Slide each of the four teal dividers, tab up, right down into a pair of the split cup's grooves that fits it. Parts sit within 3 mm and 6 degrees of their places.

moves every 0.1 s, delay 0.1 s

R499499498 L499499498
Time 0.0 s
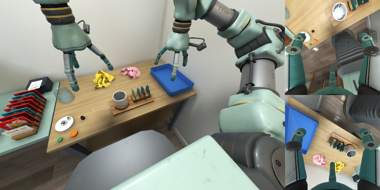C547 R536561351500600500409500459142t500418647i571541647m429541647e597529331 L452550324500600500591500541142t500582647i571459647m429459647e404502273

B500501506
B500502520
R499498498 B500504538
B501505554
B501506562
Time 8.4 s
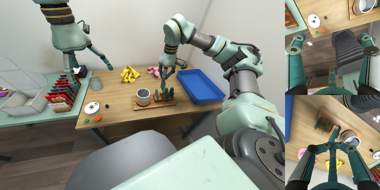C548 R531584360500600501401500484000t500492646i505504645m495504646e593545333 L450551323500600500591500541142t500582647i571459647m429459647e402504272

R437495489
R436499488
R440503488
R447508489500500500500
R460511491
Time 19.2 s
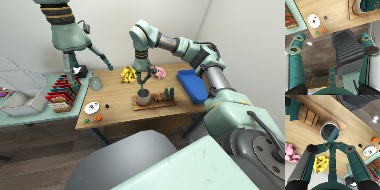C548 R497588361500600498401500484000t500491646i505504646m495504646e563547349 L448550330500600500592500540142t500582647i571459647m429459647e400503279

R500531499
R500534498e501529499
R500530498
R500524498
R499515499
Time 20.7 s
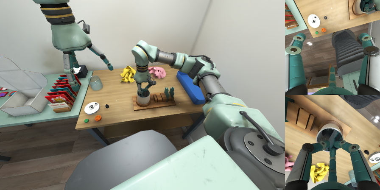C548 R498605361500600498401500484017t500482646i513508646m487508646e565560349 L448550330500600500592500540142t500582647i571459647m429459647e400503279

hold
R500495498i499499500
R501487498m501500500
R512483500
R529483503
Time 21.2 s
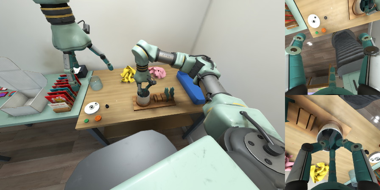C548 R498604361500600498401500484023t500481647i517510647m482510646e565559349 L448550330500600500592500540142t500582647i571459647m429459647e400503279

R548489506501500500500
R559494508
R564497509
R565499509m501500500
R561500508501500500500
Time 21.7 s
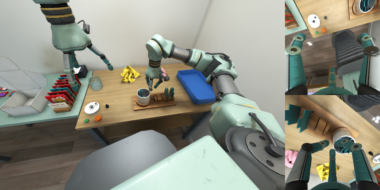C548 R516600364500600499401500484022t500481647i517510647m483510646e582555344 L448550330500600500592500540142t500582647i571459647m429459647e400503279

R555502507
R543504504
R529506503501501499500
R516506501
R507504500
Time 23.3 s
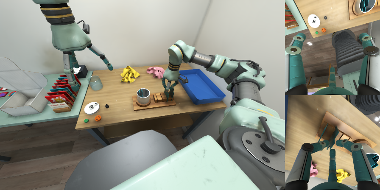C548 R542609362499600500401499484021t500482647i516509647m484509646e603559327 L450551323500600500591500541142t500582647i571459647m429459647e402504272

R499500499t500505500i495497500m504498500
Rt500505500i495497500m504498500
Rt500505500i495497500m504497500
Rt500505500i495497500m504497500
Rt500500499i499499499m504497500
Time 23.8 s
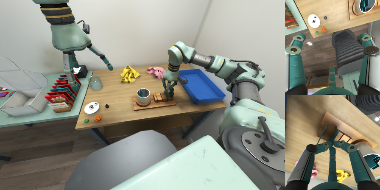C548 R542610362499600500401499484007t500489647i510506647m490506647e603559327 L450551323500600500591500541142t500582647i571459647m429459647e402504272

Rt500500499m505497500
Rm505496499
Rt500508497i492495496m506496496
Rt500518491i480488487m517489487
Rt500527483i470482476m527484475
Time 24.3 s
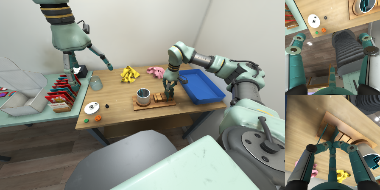C548 R542610362499600500401499484003t500489647i508505646m494504647e603559327 L450551323500600500591500541142t500582647i571459647m429459647e402504272

Rt500527481i470481473m529482472
Ri472482474
R500494498t500526482i471482473m529482472
R500486498
R499472498
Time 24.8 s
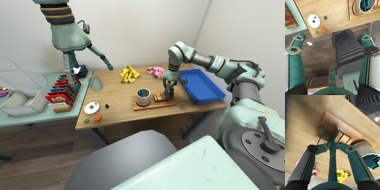C548 R542609362500600500401500484000t500492646i505504645m495504646e603559327 L450551323500600500591500541142t500582647i571459647m429459647e402504272

R499456499
R492445498
R482442496
R466452493
R451470490
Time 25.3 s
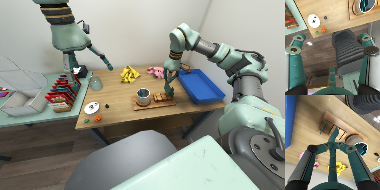C548 R539591361499600500401499484000t500492646i505504645m495504646e600551329 L450551323500600500591500541142t500582647i571459647m429459647e402504272

R440487489
R435496488
R437499488
R443499488500500500500
R454500490
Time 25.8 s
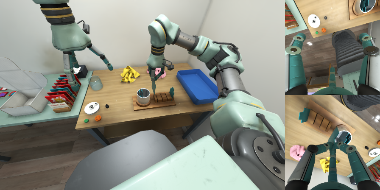C548 R512584363500600500401500485000t500492646i505504645m495504646e579546345 L447550330500600500592500540142t500582647i571459647m429459647e399503279

R466500493
R479500495500500500500
R489501497
hold
hold
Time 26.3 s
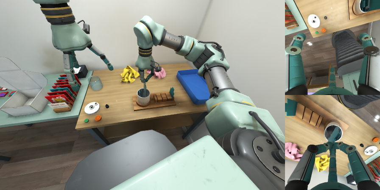C548 R501585362500600500401500485000t500492646i505504645m495504646e567547349 L448550330500600500592500540142t500582647i571459647m429459647e400503279

hold
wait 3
R500499499500498499500
R501500500500497499500
R501501500500496499500
R500501500500497499500
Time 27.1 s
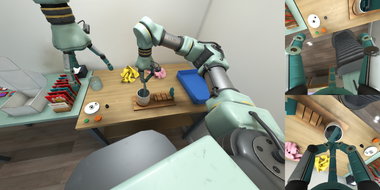C548 R501586362501600500402501483000t500492646i505504645m495504646e567547349 L448550330500600500592500540142t500582647i571459647m429459647e400503279

R500503499
R500504499500499500500
R500507498500499500500
R500510498
R499517498
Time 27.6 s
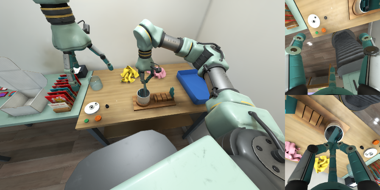C548 R501588362501600500402501480000t500492646i505504645m495504646e567547349 L448550330500600500592500540142t500582647i571459647m429459647e400503279

R499524499
R500531499
R500534499
R500530498
R500524498
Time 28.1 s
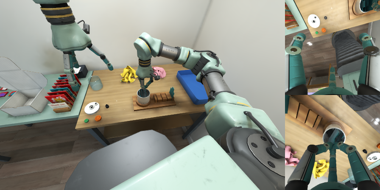C548 R501598362501600499402501480000t500492646i505504645m495504646e567555349 L448550330500600500592500540142t500582647i571459647m429459647e400503279

R500515498
R500509499t500520488i477485482m523486481
R500504499t500507497i491495495m509495495
R501501499t500499500i501500500m499500500
R501499499t500498500i502501500m498501500
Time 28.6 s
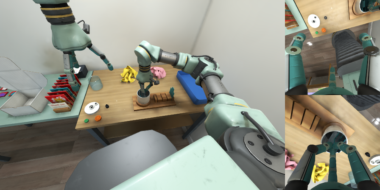C548 R501605362501600500402501480000t500492646i505505645m494504646e568559348 L448550330500600500592500540142t500582647i571459647m429459647e400503279

R502497499t500497499i503501499m498501499
Rt500497499i503501499m497502499
Rt500492500i508503501m491504500
Ri510504501m489505500
Ri510503502m489504501
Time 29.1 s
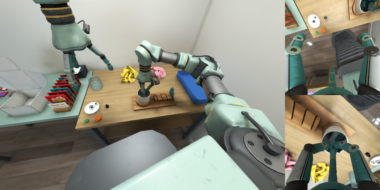C548 R502605362501600500402501480013t500484646i511508646m489508646e569559348 L448550330500600500592500540142t500582647i571459647m429459647e400503279

hold
Ri501500500m498501501
Rm502499501
R500494499i498499500
R501485499
R513480501
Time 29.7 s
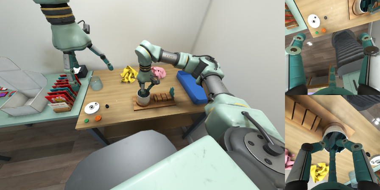C548 R502605362501600500402501480023t500481647i517510647m482510647e569559348 L448550330500600500592500540142t500582647i571459647m429459647e400503279

R534482504500501500500
R554489506
R566494508500502501500
R571497509
R572499509500502500500
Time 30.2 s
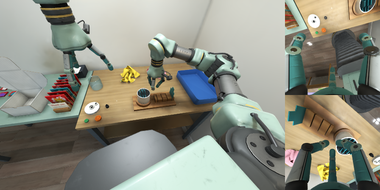C548 R519599365501600500402501482022t500481647i516509647m483510647e582555344 L448550330500600500592500540142t500582647i571459647m429459647e400503279

R568500509
R562503508500502500500
R549505506
R533508504500502500500
R518507501
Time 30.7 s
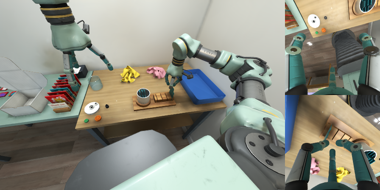C548 R548602363500600500401500483022t500481647i516509647m483510647e605555326 L450551323500600500591500541142t500582647i571459647m429459647e402504272

R508505500
R503502499
hold
hold
hold
R500502499501500500500
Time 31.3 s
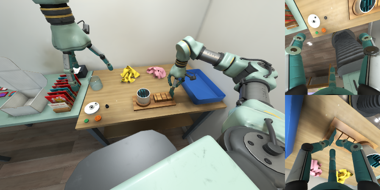C548 R551605363500600499401500484022t500481647i516509647m483510647e608556323 L450551323500600500591500541142t500582647i571459647m429459647e402504272

R500506499
R500509499
R499509499
R499507499
R499505498t500504500i496498500m505497500
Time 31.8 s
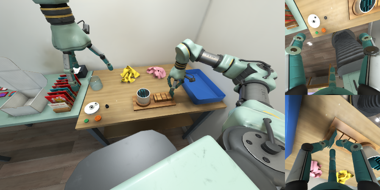C548 R551607363500600500401500484022t500481647i516509647m483510647e608557323 L450551323500600500591500541142t500582647i571459647m429459647e402504272

Rt500505500i495497500
R500501498t500505500i495497500m505497500
Rt500505500i495497499m506497499
Rt500505500i495497499m506497499
Rt500505500i495497500
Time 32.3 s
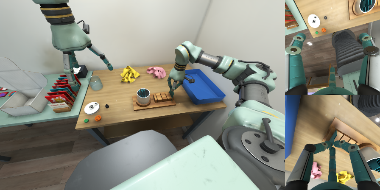C548 R551609363500600500401500484010t500487647i511506647m489507647e608558323 L450551323500600500591500541142t500582647i571459647m429459647e402504272

Rt500501500i496498500m504497500
Rt500499500i501500500m504497500
Rt500502499i498498499m501499499
Rt500513494i486492491m513492491
Rt500523487i474485480m523486480
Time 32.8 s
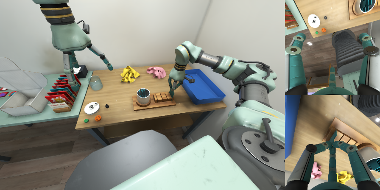C548 R551609363500600500401500484003t500489647i508505647m493504647e608558323 L450551323500600500591500541142t500582647i571459647m429459647e402504272

Rt500528481i468482471m530482471
Rt500526482i470482472
Rm529482473
hold
R499493499
R499484499
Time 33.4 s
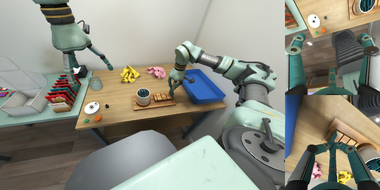C548 R551609363500600500401500484000t500492646i505504645m495504645e608558323 L450551323500600500591500541142t500582647i571459647m429459647e402504272

R499468499
R498451499
R490442497
R476443495
R458456492500499500500
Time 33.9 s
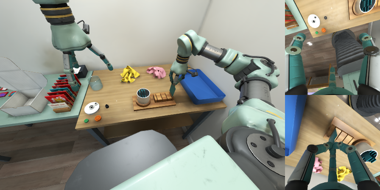C548 R550596363500600500401500484000t500492646i505504645m495504645e607553324 L450551323500600500591500541142t500582647i571459647m429459647e402504272

R442474490
R433489488500499500500
R429497488
R431499488500499501500
R436499488
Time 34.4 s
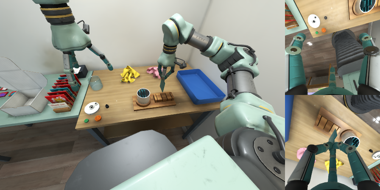C548 R531585360500600500401500483000t500492646i505504645m495504645e591548335 L450551323500600500591500541142t500582647i571459647m429459647e402504272

R448500489500499501500e457497516
R462500492500499500500e467497511
R477500495
R488500497
hold
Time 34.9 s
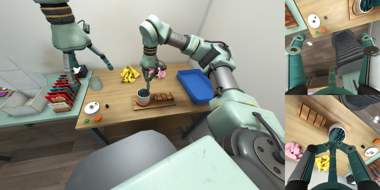C548 R506584363500600500402500482000t500492646i505504645m495504645e571545347 L448550330500600500592500540142t500582647i571459647m429459647e400502279

R499500499
hold
hold
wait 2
R501499498500499499500
R502500498500498499500
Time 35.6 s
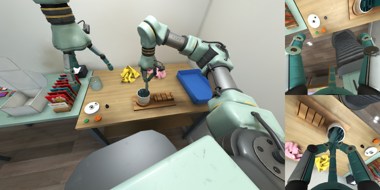C548 R507586356500600500402500482000t500492646i505504645m495504645e573547342 L450551323500600500591500541142t500582647i571459647m429459647e403504272

R502501498499498498500
R501502499499498498500
R500504499
R499505499
R499508498
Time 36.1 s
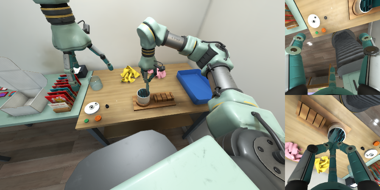C548 R508588356502600499402502479000t500492646i505504645m495504645e573547342 L450551323500600500591500541142t500582647i571459647m429459647e403504272

R500511498
R500518498
R500524499
R500531499
R500533499
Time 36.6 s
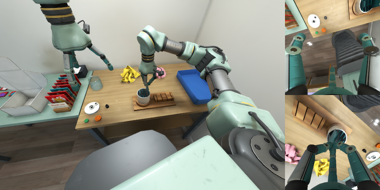C548 R508594356502600499402502479000t500492646i505504645m495504645e573551342 L450551323500600500591500541142t500582647i571459647m429459647e403504272

R500530498
R499524498
R499516498
R500509499t500520488i477486481m523486481
R500504499t500507497i491495495m509495495
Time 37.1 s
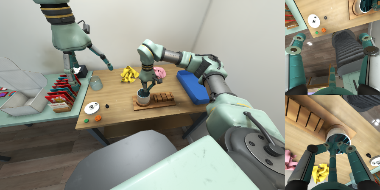C548 R505605362502600499402502480000t500492646i505504645m495504645e571558347 L448550330500600500592500540142t500582647i571459647m429459647e399503279

Rt500499500i501500500m499500500
R501499499t500498500i502501500m498501500
R502498499t500497499i502501499m497501499
Rt500497499i503502499m497502499
Rt500492500i509504500m491504500
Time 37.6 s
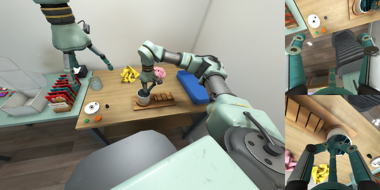C548 R508607356502600499402502479004t500488646i507506646m493506645e574560341 L450551323500600500591500541142t500582647i571459647m429459647e403504272

Rt500494501i511504501m489505501
Ri511504502m489504502
Ri509503501m491503502
Rt500499500i501500501m493503502
Ri498499500m499500501
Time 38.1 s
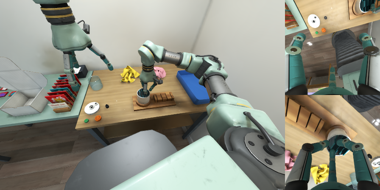C548 R508607356502600499402502479026t500482647i520511647m481510646e575560341 L450551323500600500591500541142t500582647i571459647m429459647e403504272

Rm503499500
R499494498m505498500
R499486498
R499472498t500491500i507504500m494504500
R499457496t500482500i514508500m486509499
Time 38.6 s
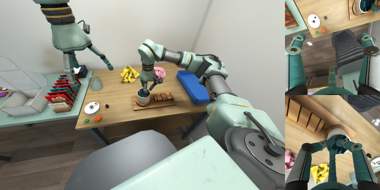C548 R506603362502600499402502480023t500481647i517510647m483510647e572558347 L448550330500600500592500540142t500582647i571459647m429459647e400503279

R499445490t500476500i521512500m479512499
R499440481t500482500
R499444473m489506500
R499453468
R499465469
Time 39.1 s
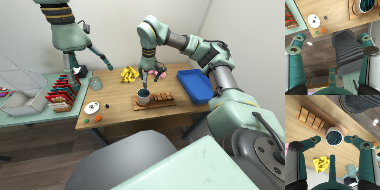C548 R505582357502600499402502480071t500456647i538522647m462522646e571545347 L448550330500600500592500540142t500582647i571459647m429459647e400503279

R499476475
R499485483
hold
hold
hold
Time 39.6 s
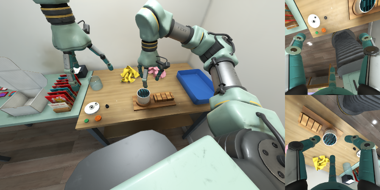C548 R508576343502600499402502479073t500456647i539522647m461522647e572540342 L450551323500600500591500541142t500582647i571459647m429459647e403504273

hold
hold
hold
hold
hold
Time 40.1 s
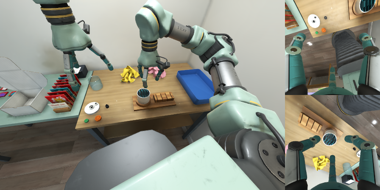C548 R508575343502600499402502479073t500456647i539522647m461522647e572540342 L450551323500600500591500541142t500582647i571459647m429459647e403504272

hold
hold
hold
hold
hold
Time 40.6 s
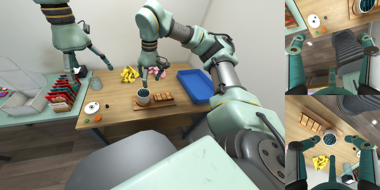C548 R508576343502600499402502479073t500456647i539522647m461522647e572540342 L450551323500600500591500541142t500582647i571459647m429459647e403504272

done
